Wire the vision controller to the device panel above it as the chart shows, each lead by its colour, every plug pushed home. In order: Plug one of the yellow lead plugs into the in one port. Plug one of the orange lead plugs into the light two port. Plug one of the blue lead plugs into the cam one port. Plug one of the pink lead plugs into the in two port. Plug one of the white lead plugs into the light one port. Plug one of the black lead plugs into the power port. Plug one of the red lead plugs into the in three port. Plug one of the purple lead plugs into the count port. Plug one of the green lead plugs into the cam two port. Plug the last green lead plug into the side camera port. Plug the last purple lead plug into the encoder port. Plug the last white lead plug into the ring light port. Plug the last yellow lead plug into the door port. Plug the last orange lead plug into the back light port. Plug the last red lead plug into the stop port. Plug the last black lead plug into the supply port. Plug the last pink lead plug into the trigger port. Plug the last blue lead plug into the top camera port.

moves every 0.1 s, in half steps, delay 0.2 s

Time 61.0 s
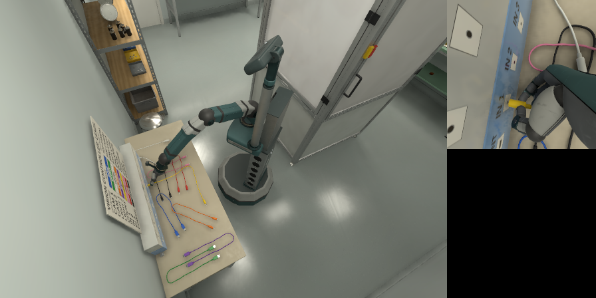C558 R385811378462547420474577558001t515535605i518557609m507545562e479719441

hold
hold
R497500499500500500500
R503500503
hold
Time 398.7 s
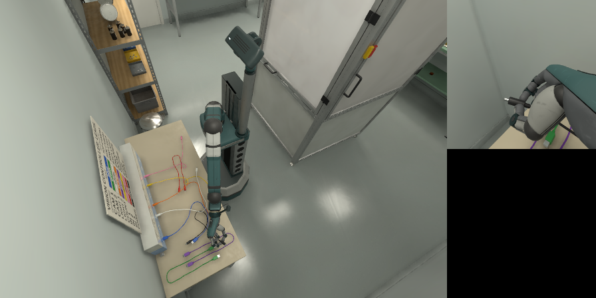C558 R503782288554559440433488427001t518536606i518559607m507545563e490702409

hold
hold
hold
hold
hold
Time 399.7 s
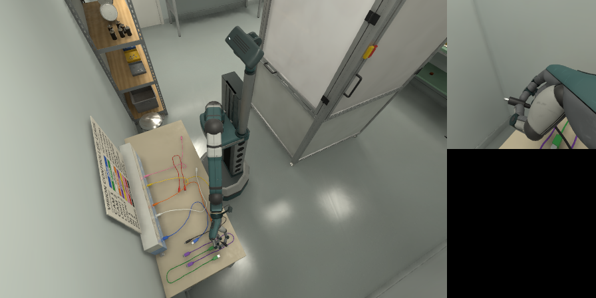C558 R505781287555558440433488427001t518536606i518559607m507545563e490702409

R500480500
R499470503
R497464503497502497500
R491452504495504493500
R487440505494506490500
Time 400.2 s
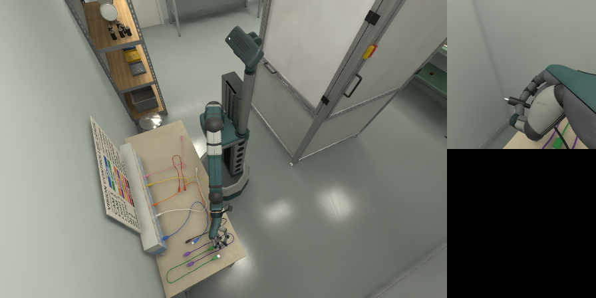C558 R504776287555557439432488427001t518536606i518559607m507545563e490699411

R482432509490508487500
R477426513489510483500
R471422514486510480500
R467418515484512476500
R467416515483512474500
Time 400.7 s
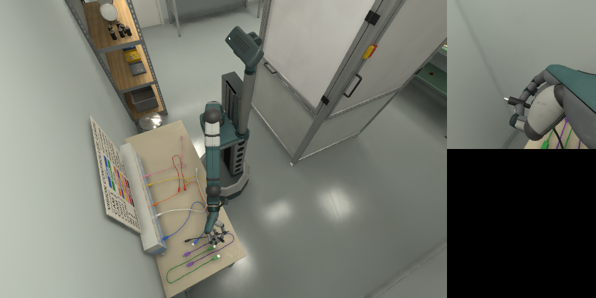C558 R499757289557543430426491434001t518536606i518559607m507545563e488689418

R467414515481510475500t501505498i500497499
R465414516481510475500
R465416514484508476500
R465412514485508478500
R465412516483508479500
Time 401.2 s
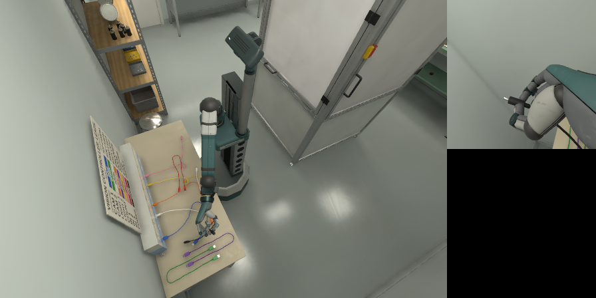C558 R490733293557518420419500442001t519536606i518559608m507545563e486681427

R465412516484506481500
R465412514486506482500
R465412514487506484500
R463410515487506484500
R463408515487506484500
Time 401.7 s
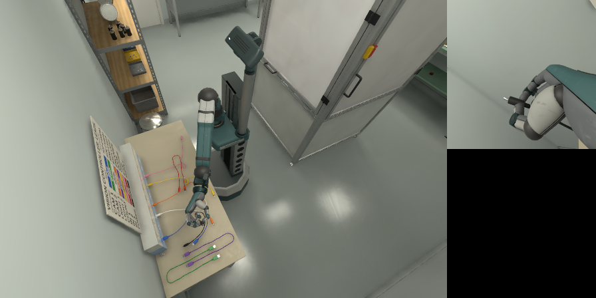C558 R480708297553497415416507447001t519536606i518559608m507545563e484674436

R465410514488506486500i501496498
R465412514489506489500
R463410515490506491500
R464410517492506490500
R465408516492506490500
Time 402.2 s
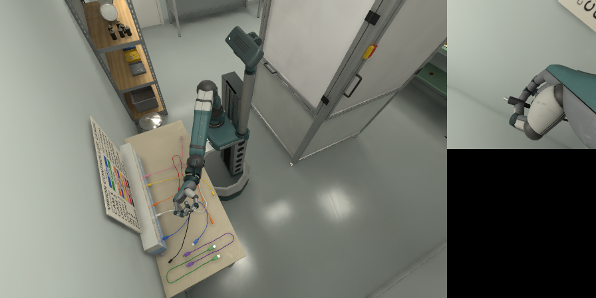C558 R471683300548481414414512450001t519536606i518559608m507545563e482670444

R465410516493506492500
R466416518493506494500
R470424523
R476436527497504497500
R483450533497504497500
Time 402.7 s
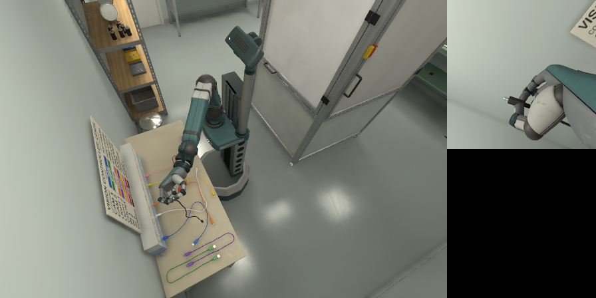C558 R462660305543474414413515452001t519536606i518559608m507545563e482667450

R490464539
R496478545499502498500
R502488549
R506496552
R508500553t501505497
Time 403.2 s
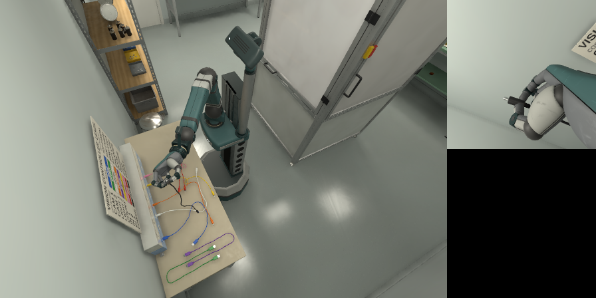C558 R460652316540471413413516454001t519536606i518559608m507545563e483664460

R510500552t501506497i501495498
R510498552500500500500t501507496i501494497
R510498552t500506497
R510500552t501507496
R509500550t500508496i501493497
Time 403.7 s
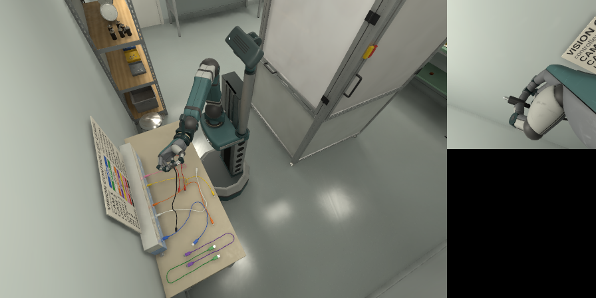C558 R462652330540471413412516454000t519536606i519559608m507545563e486661474

R508500548500500500500t500509495i501492496
R508500542t500508496i501493497
R508498536t501507496i501494497
R507498527501500502500t501506497i501495498
R504500520t500504498i500497499
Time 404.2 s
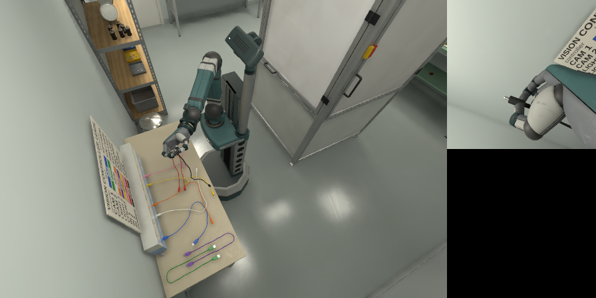C558 R464652342540471413412516455000t519537606i518559607m507545563e488661486

R502500510
hold
R500500500
hold
hold
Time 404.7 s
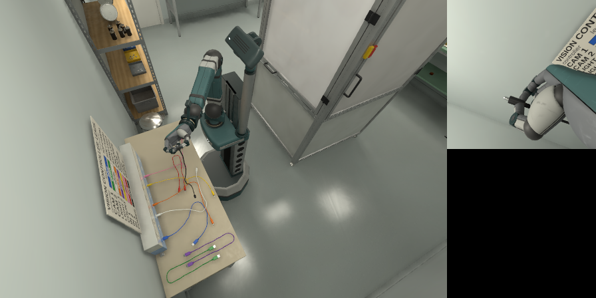C558 R464652345540471413412515455001t519537606i518559608m507545563e489661489

hold
R502500499 B499500497
B494500489
B487500477
R501498504 B479501463
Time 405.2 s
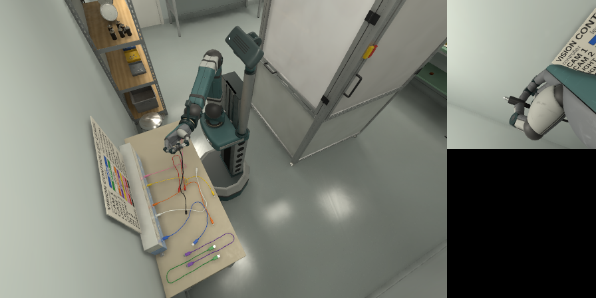C558 R463652345539471412412515456001t519537606i518559608m507545563e490661489

B472501451
R499500503 B467502442
B462502433
R498500501500500500500 B459503428
B457503425
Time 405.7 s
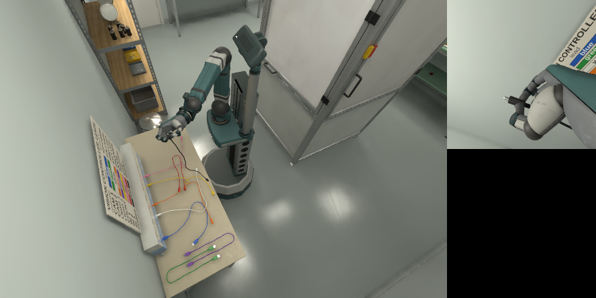C558 R451652361521471407405515474001t519537606i518559608m507545563e505661497

B457503426
B458503428
B462503432
B466502440
R498500501 B471502451
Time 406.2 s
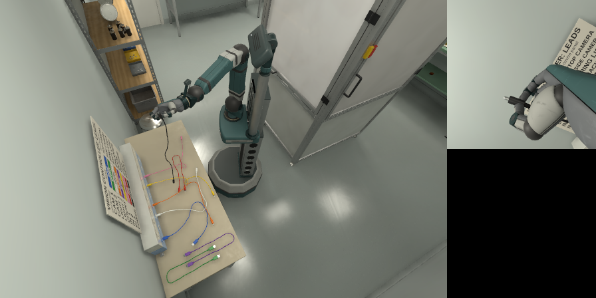C558 R440652386495471404401515501001t519537606i518559608m507545563e528661502

B477501461
R500500500 B484501474
R497500499 B492501487
R499500498
hold
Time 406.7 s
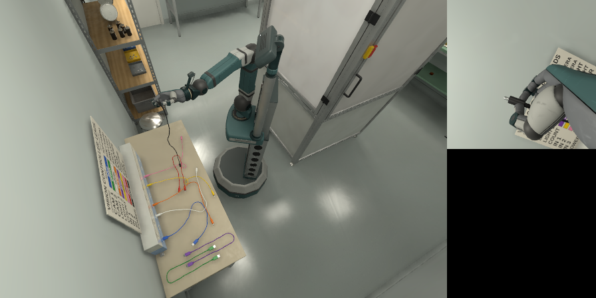C558 R438652399483471406402515513001t519537606i518559608m507545563e540661503

hold
hold
hold
hold
hold
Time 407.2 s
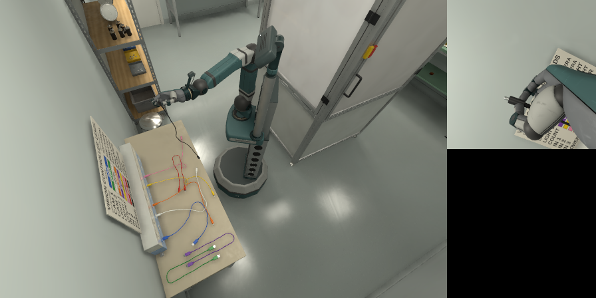C558 R438652398483471406402515513001t519537606i518559608m507545563e540661503

hold
hold
Rt500503499i501496498
hold
hold
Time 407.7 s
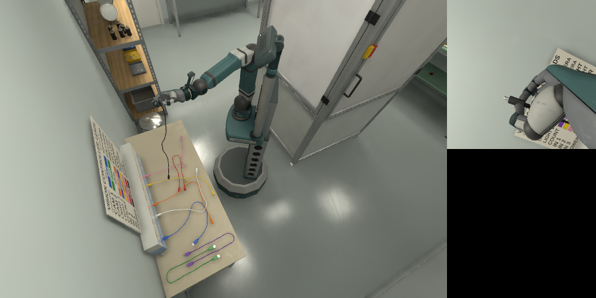C558 R437652399483471406402515513001t519536606i518559608m507545563e540661503

hold
hold
R502500499
hold
hold
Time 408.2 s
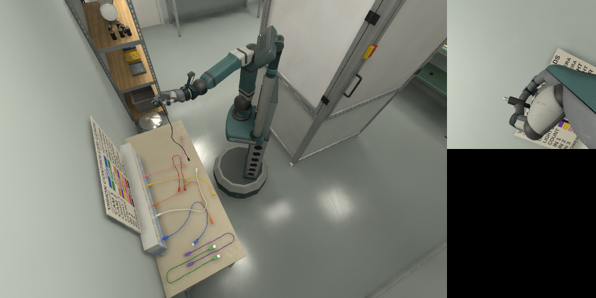C558 R437652399483471406402515513001t519536606i518559608m507545563e540661503

hold
hold
hold
hold
hold
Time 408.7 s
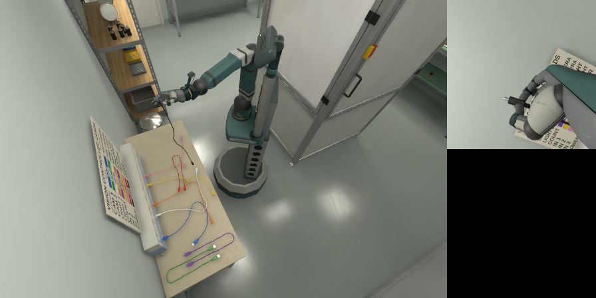C558 R438652398483471406402515513001t519536606i518559608m507545563e540661503

hold
hold
hold
hold
hold
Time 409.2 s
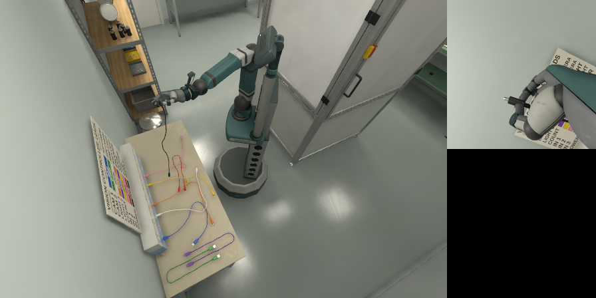C558 R438652398483471406402515513001t519536606i518559608m507545563e540661503

hold
hold
hold
hold
hold
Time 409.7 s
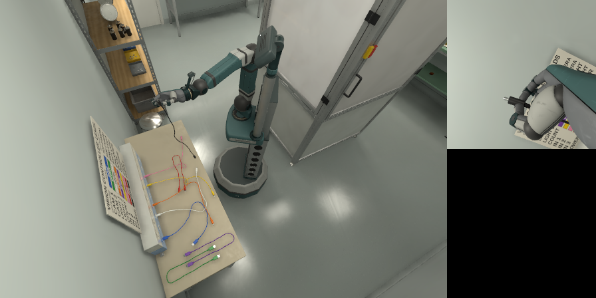C558 R438652398483471406402515513001t519536606i518559608m507545563e540661503

hold
hold
hold
hold
hold
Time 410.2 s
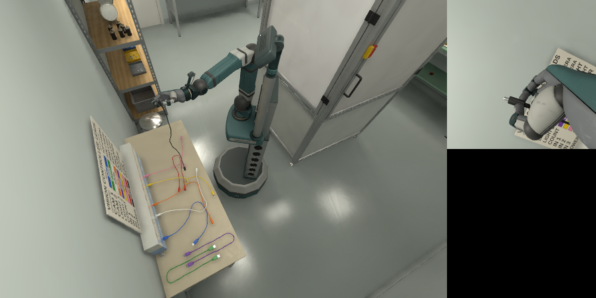C558 R438652398483471406402515513001t519536606i518559608m507545563e540661503

hold
hold
hold
hold
hold
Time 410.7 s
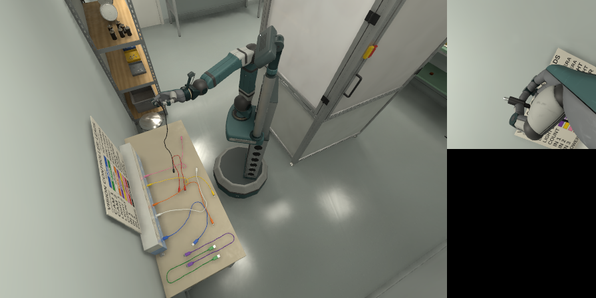C558 R438652398483471406402515513001t519536606i518559608m507545563e540661503

hold
hold
hold
hold
hold
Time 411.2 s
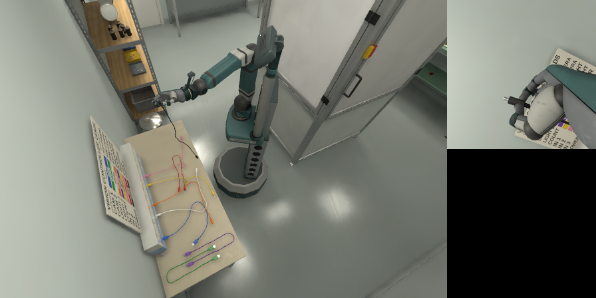C558 R438652398483471406402515513001t519536606i518559608m507545563e540661503

hold
hold
hold
hold
hold
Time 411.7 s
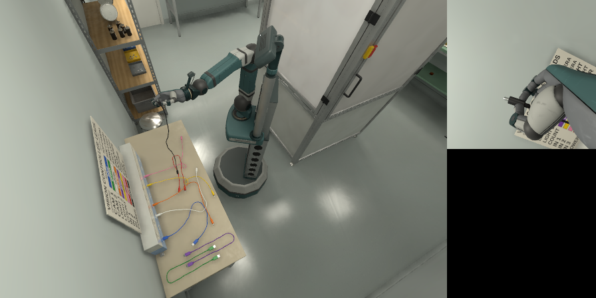C558 R438652398483471406402515513001t519536606i518559608m507545563e540661503

hold
R490500506500502500500
R477500513500506500500
R466502518500508500500t501504498
R458502523500510500500
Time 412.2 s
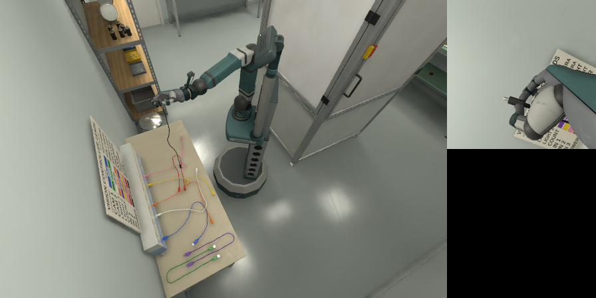C558 R435652400481471406402515515001t519536606i518559608m507545563e539661502

R449502529500512500500
R441502534500514500500
R433504537500514500500
R430504541500514500500
R431504543500514500500t500505498i500495498
